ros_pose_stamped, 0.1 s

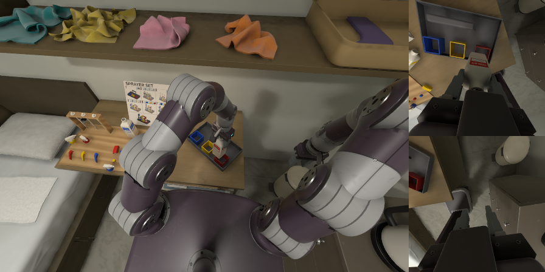R 328 -361 282, 0 1 -100, 1 -100 -1, 40. L 426 -31 236, 0 1 -100, -63 -78 -1, 55. Base. Camera 12 5 903, 55 6 -84, 11 -99 0
right_pose: {position: {x: 0.3280, y: -0.3607, z: 0.2816}, orientation: {x: -1.000, y: -0.003, z: 0.001, w: 0.005}}
right_gripper: {position: 0.0397}
left_pose: {position: {x: 0.4265, y: -0.0306, z: 0.2361}, orientation: {x: -0.943, y: 0.333, z: 0.003, w: 0.004}}
left_gripper: {position: 0.0550}
base: {forward: 0.0000, left: 0.0000, turn_left: 0.000}

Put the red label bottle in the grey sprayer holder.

right_pose: {position: {x: 0.3282, y: -0.3605, z: 0.2815}, orientation: {x: -1.000, y: -0.003, z: 0.001, w: 0.004}}
left_pose: {position: {x: 0.4206, y: -0.0495, z: 0.2252}, orientation: {x: -0.944, y: 0.329, z: 0.002, w: 0.000}}
left_gripper: {position: 0.0450}
base: {forward: 0.0000, left: -0.0001, turn_left: 0.000}
